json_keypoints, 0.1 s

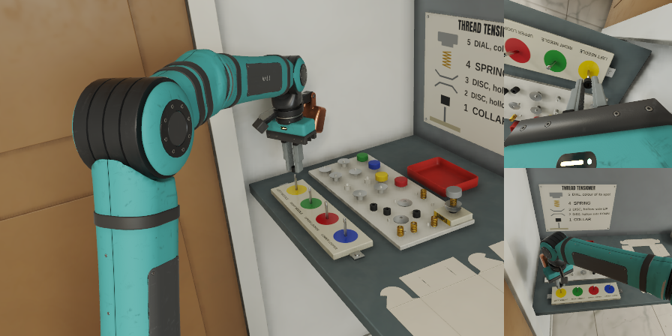R 541 552 81, 0 0 -100, -52 86 0, 15. Camera 163 -444 600, 24 87 -43, 94 -32 -14
{"arm": {"points": [540.7, 551.8, 200.8, 549.8, 537.0, 80.8, 531.7, 566.9, 80.9]}}

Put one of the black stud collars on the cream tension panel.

{"arm": {"points": [540.3, 552.8, 195.2, 547.8, 540.8, 75.1, 532.7, 565.7, 75.3]}}
